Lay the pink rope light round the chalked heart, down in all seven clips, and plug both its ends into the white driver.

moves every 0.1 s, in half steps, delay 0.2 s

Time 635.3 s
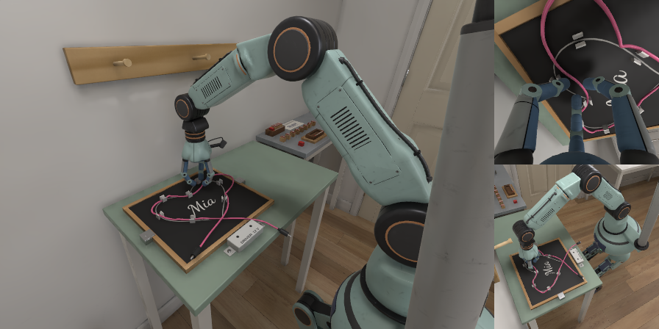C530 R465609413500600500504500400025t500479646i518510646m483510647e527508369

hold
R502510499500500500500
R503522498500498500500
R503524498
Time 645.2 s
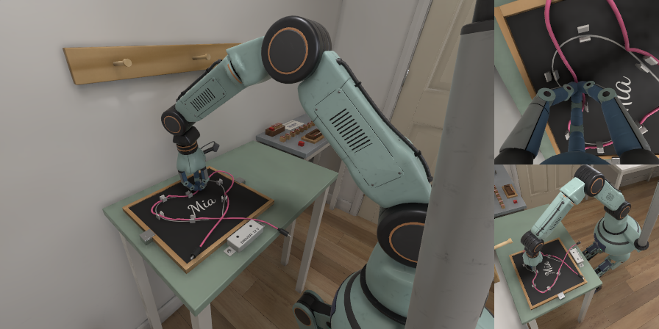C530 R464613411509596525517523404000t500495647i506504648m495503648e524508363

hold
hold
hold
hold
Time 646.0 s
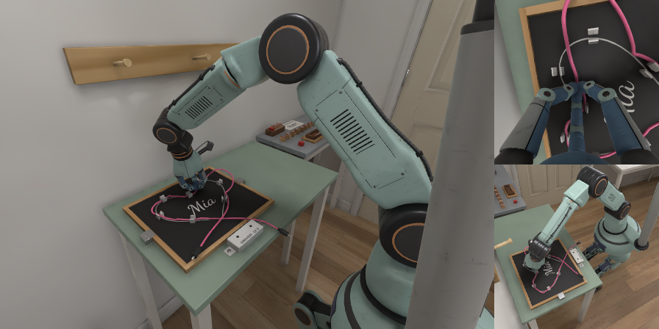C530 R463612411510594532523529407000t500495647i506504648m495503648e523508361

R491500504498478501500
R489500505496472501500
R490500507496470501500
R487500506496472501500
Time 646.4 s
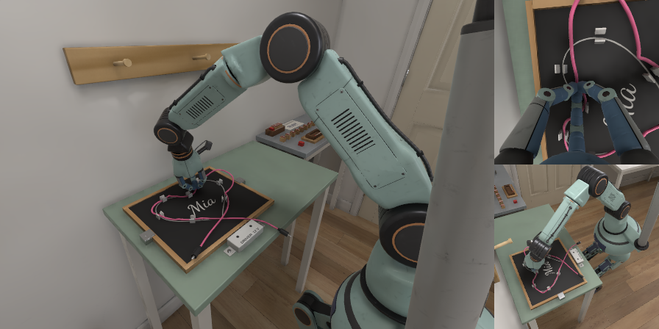C530 R461612412506594533535529411000t500495647i506504648m495503647e523508361

R489500505496474501500
R493500504496480501500
R497500502
R498500501498496501500
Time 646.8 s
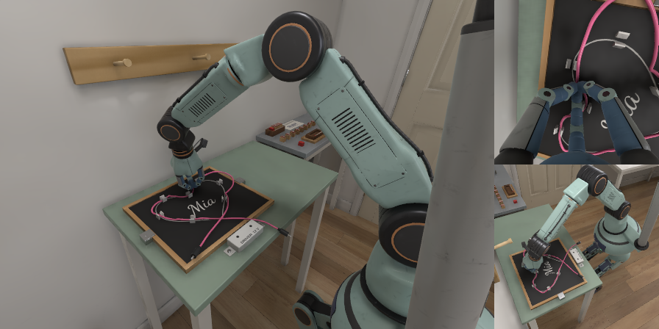C530 R459612413500595530552526419000t500495647i506504648m495503647e524507362

hold
hold
R497500499500492500500
R496500501500482500500
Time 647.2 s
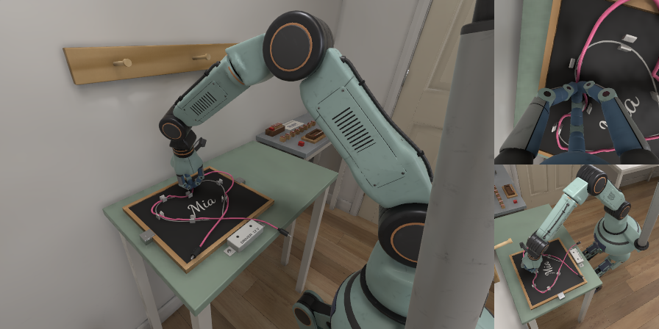C530 R458612413498596529555525420000t500495647i506504648m495503647e524507362

R495500503497480499500
R495502503493486500500
R498504504486492497500
R499504506479498497500
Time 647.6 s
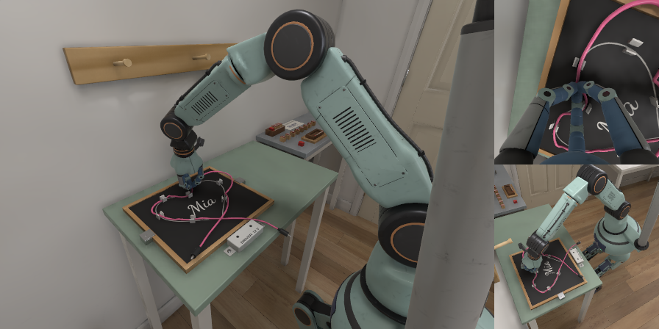C530 R457613413495596526564523427000t500495647i506504648m495503647e525507363

R500504507475502495500
R502504506475502495500
R499504503481502496500
R501502502487502499500
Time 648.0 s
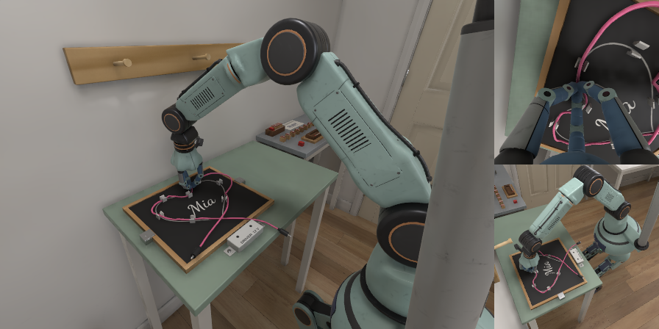C530 R457613413498599512565510425000t500495647i506504648m495503647e523512368

hold
R500502500497500499500
R500502500
hold
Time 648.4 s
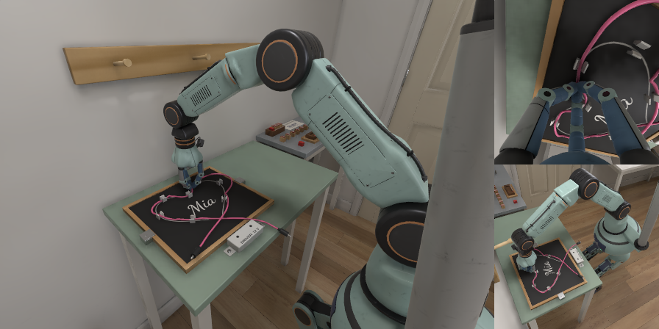C530 R457614413499600503565503424000t500495647i506504648m495503647e522513370

R500500500498502501500
R501500504485506503500
R500502507471512502500
R501502509467514505500
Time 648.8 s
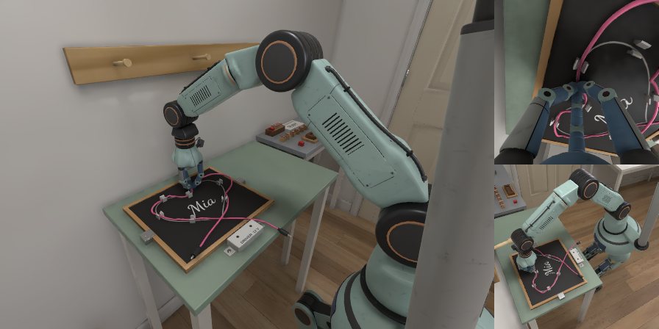C530 R457614413499600499563500423000t500495647i506504648m495503647e522515371

R503502508468514506500
R503502505479510504500
hold
R500502500
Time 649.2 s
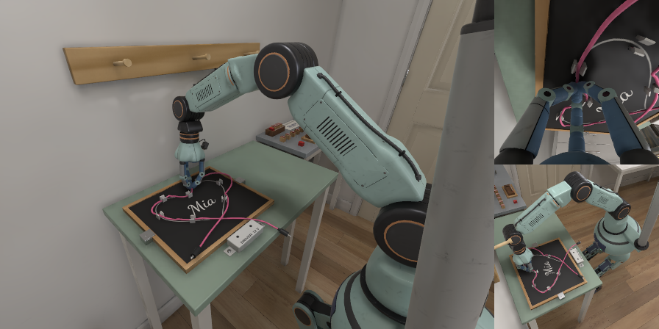C530 R457614414494598479557486419000t500495647i506504648m495503648e522520378

hold
Rt500524484i470482474m528483475
R499502498502500499500t500515489i478487483m520488483
R499502498506502498500t500498496i497498494m502499494
R501502497512504497500t500486500i510506499m489506499
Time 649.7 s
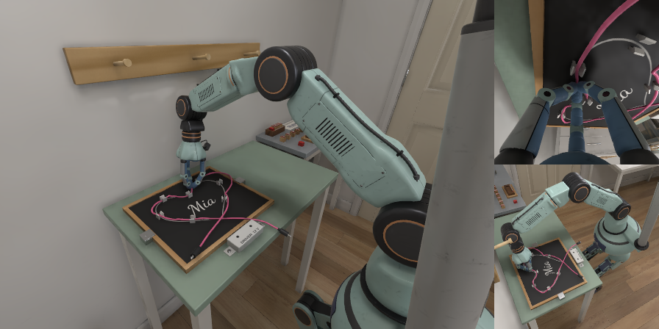C530 R457614414494597478556485419000t500495647i506504648m495503647e522520378

R502500496516504495500t500484500i513507499m487508500
R499498496518504495500t500486502i513507502
R501500494518506495500t500490501i507504501
R501498494517506494500i502501500
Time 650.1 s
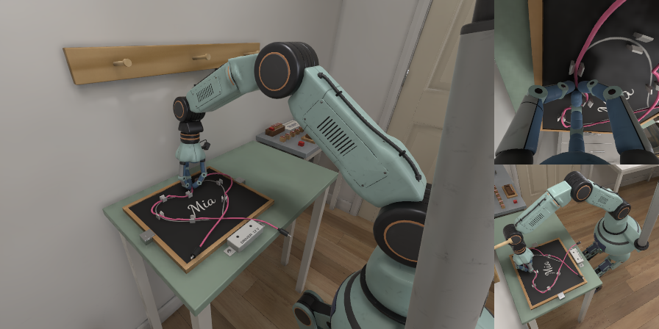C530 R458614414497599488553492416022t500481646i516509646m484509646e522517374

R502498496516506495500
R502498496511506498500t500502500
R501496497504506499500t500504500
R502492499
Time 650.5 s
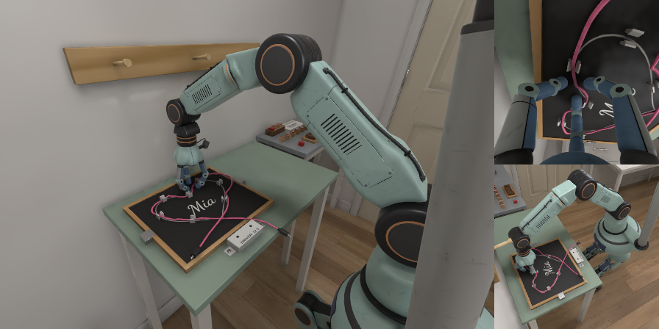C530 R458614413500600499549499413029t500475647i518510646m481511646e523514371

R502488499500502500500
R501484502500508500500
R503484505500516500500
R510488515500526500500
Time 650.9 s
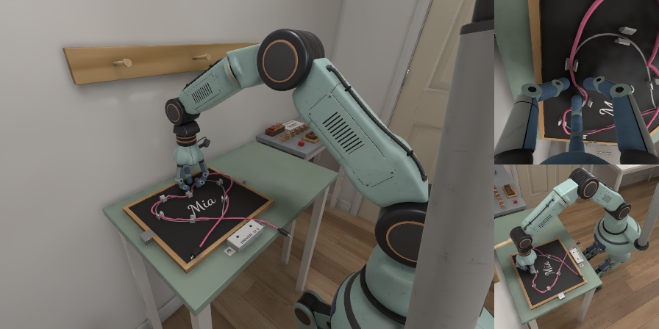C530 R459611413500600500546500411026t500479647i518510646m481511646e523513370

R517492522500534500500
R521496529502538499500
R521500529501536497500
R517502522499530498500
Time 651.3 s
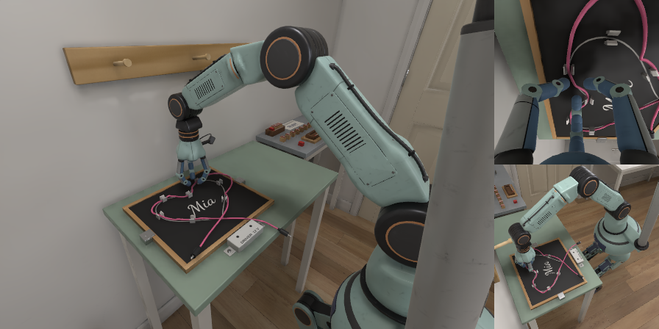C530 R461609417499600500527500404026t500479647i518510646m481511646e525512371

R510502515500522500500
R504500507501512502500
R501500502
hold
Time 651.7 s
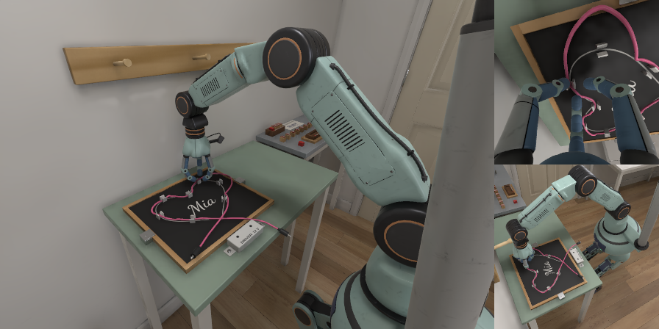C530 R464609421500600500506500400026t500479647i518510646m481511646e526512373

hold
R501504497499510498500
R501508497499520498500
R499510498502516499500
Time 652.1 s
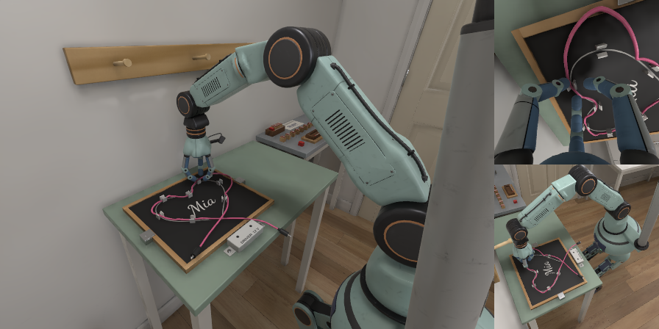C530 R464610421500600500503500400026t500479647i518510646m481511646e526512373

R499508498502510499500
R499508498500506500500
R500508500500506500500
R500508500500506500500
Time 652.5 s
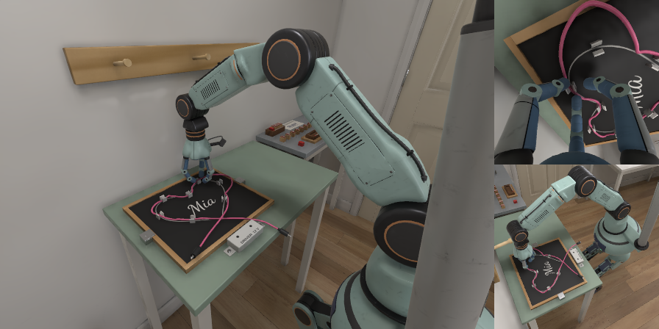C530 R464612421500600500493500400026t500479647i518510646m481511646e525513373

R500508500500506500500
R500506500500506500500
R500506500500506500500
hold
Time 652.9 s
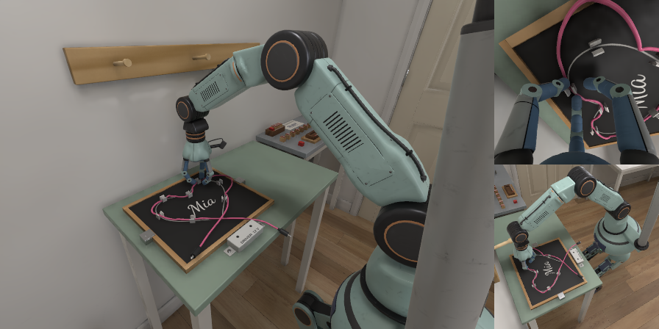C530 R464613421500600500489500401026t500479647i518510646m481511646e525514373

R500504500m500499500
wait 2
R500498500t500498500i501501500m499500500
R502490499500502500500
R513480491500508500500
R531474482500516500500
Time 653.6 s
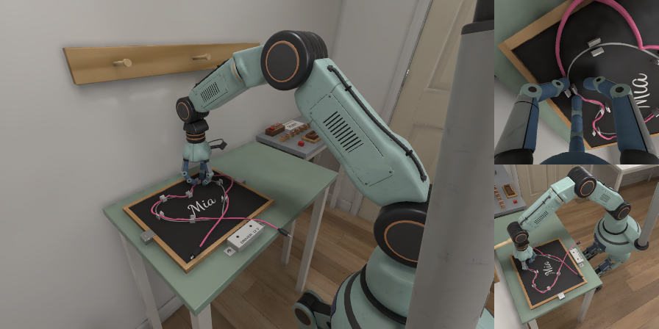C530 R464613421500600500488500401027t500478647i519511646m481511646e525513373

R551480472500526500500
R564492463499534498500
R569496460499538498500
R572498460500538500500
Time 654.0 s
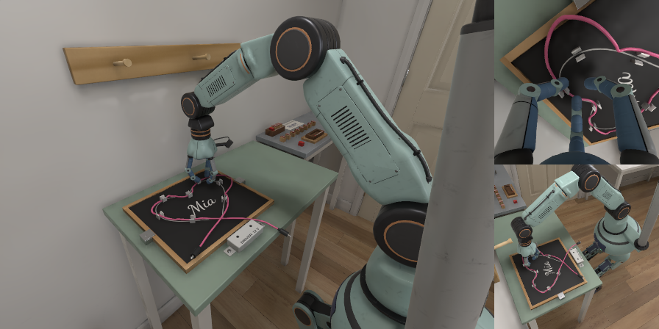C530 R472609416500600500473500404029t500477647i519511646m481511646e532505368

R569502462500528500500
R559508466500518500500
R535506480
R512502492
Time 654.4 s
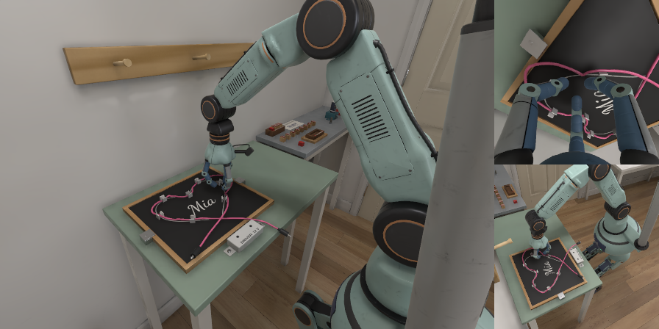C530 R487609408499600500451500413029t500477647i519511646m481511646e541496363

hold
hold
R497500502499538498500t500504500i497498500m503498500
R493500504502578499500t500508497i491495496m510494496
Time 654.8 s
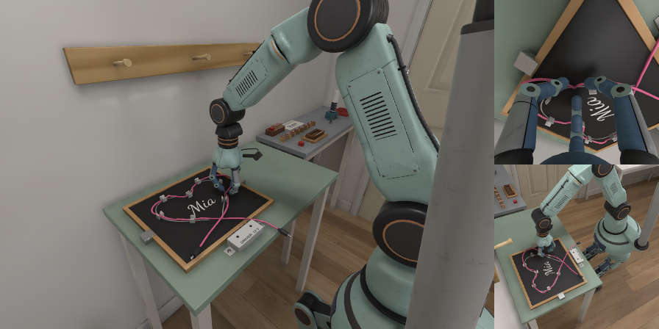C530 R490610406500600500449500414029t500477647i519511646m481511646e542496362

R492500503502598499500t500504500i497498500m503498500
R492500503502604499500t500510496i488493494m513493494
R492502503502600499500t500498501i502501502m497502502
R493506504500590500500
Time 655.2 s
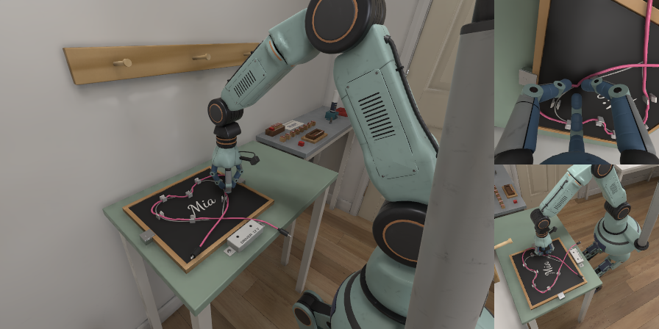C530 R489610406500600500411500454017t500483645i514508645m486508645e541496363

R495508503500560500500
R498512501500530500500t500498501
R500514500500512500500
R500514500
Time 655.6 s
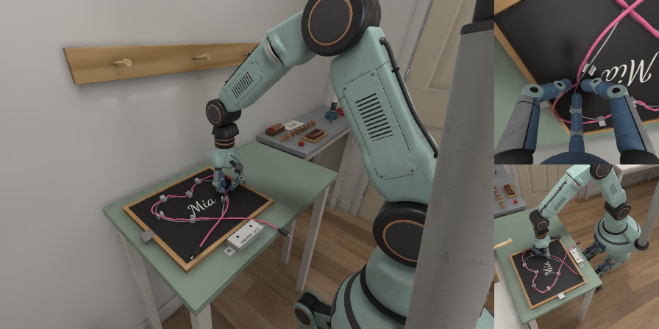C530 R487611407500600500400500508020t500481646i515509646m485509646e540498364

R500512500
R500510500
hold
hold
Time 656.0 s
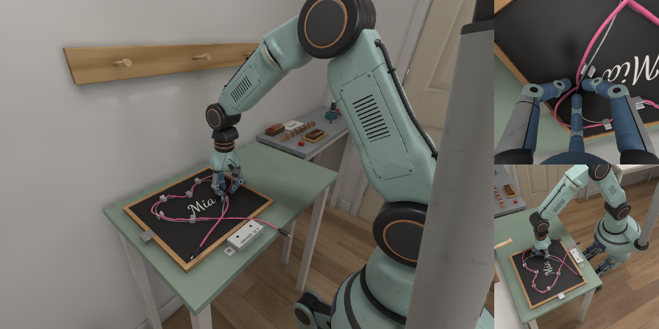C530 R487614407500600500401500511021t500481646i515509646m484509646e539499364

hold
R500502500
R500508500
hold
R500500500m499500501
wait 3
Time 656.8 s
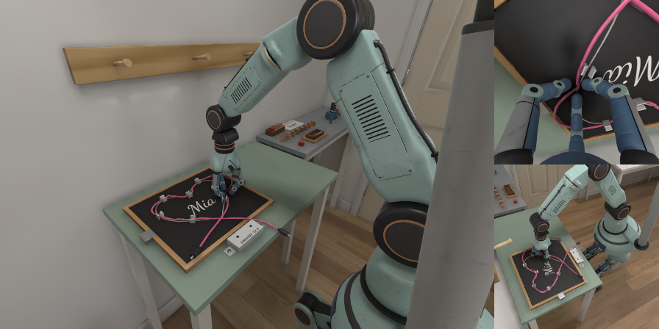C530 R487615407500600500401500511021t500481646i516509646m484509646e539499365

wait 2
R501504497t500504500i497498500m504498500
R501506497
Rt500504500i496498500m504498500
Rt500504500i496498500m504498500
R501506497t500504500
